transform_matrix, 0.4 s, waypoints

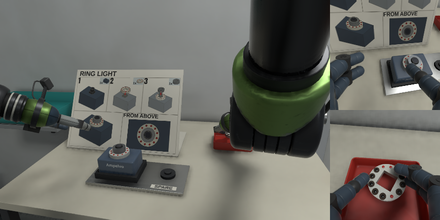R 784 -228 49, 80 0 -60, 9 -99 13, 44, tips 0 -32 145, 12 22 145, -12 37 147. L 488 192 177, 80 -18 -58, -22 -98 0, 62, tips 0 40 145, 12 -39 146, -12 -39 147. Base. Camera -17 -187 419, 91 23 -34, 23 -97 -5
right matrix: 0.594 0.094 0.799 0.784 0.161 -0.987 -0.003 -0.228 0.788 0.130 -0.601 0.049; gripper: 0.044; thumb: 0.000 -0.032 0.145; index: 0.012 0.022 0.145; middle: -0.012 0.037 0.147
left matrix: 0.561 -0.218 0.798 0.488 -0.128 -0.976 -0.177 0.192 0.818 -0.003 -0.576 0.177; gripper: 0.062; thumb: 0.000 0.040 0.145; index: 0.012 -0.039 0.146; middle: -0.012 -0.039 0.147
base: 0.000 0.000 0.000

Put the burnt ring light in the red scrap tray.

right matrix: 0.594 0.094 0.799 0.783 0.161 -0.987 -0.004 -0.228 0.788 0.131 -0.601 0.023; gripper: 0.029; thumb: 0.000 -0.022 0.144; index: 0.012 0.021 0.145; middle: -0.012 0.019 0.143
left matrix: 0.561 -0.219 0.799 0.488 -0.128 -0.976 -0.177 0.192 0.818 -0.003 -0.575 0.177
